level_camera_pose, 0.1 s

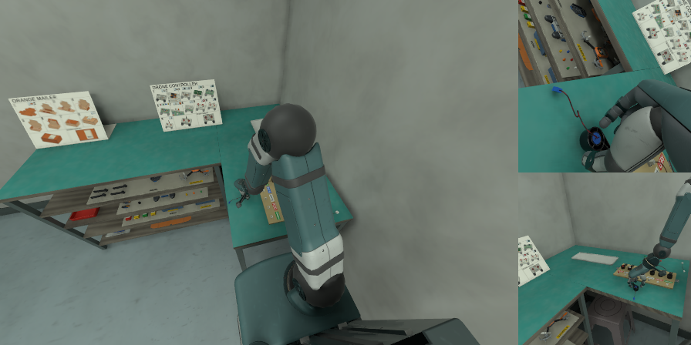R -74 718 481, 13 99 9, -63 1 78, 23, tips 15 20 124, 16 73 125, 6 44 75. Base. Head -14 49. Camera 746, 0 75 66, 100 0 0
R481679370513599509437501578023t500500500i500500500m500500500 B500500500 E500500

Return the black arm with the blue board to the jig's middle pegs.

R481682370513599509437500578024m501500500
